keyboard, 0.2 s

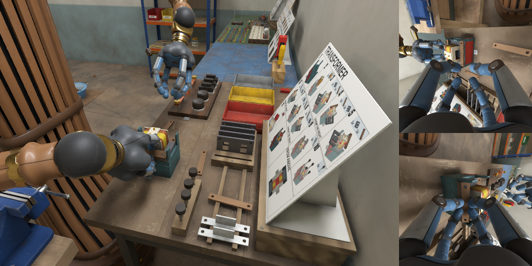R -157 439 527, 16 62 77, 79 -55 27, 18, tips 0 -19 178, 19 3 179, 3 18 178, -19 -3 178. L -103 357 749, -17 71 -69, -57 50 65, 35, tips 0 28 179, 28 0 178, 0 -28 179, -27 0 179. Base. Camera 542, 0 58 82, 100 0 0

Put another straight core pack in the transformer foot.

R> f1 z8 thumb 0 -8 2 index 11 -1 3 middle 0 11 3 ring -11 0 3 L> x1
